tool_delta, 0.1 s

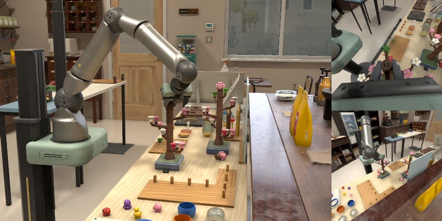R 18 266 1485, -25 63 74, 95 0 31, 26. Camera 526, 0 19 98, 100 0 0

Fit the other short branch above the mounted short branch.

R499500501500500500512
